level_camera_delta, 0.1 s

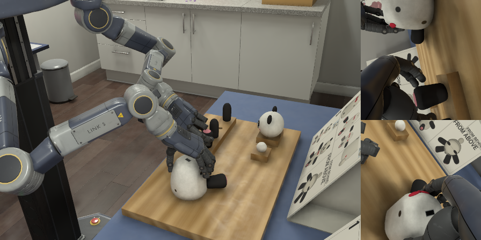R -4 556 744, -6 100 6, 100 6 2, 77, tips 16 5 124, 21 97 125, 4 97 125, -12 91 122, -28 92 108. L 54 567 923, 78 62 12, -15 0 99, 53, tips 15 -13 125, 24 -81 125, 6 -80 125, -10 -40 66, -22 -39 59. Base. Camera 654, -2 48 87, 100 4 0

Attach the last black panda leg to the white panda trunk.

R499505498500500500485t498530497i499483502m500487500r500500500l500500500 L500500499500500500500t500500500i500500500r500500500l500500500 B500500500
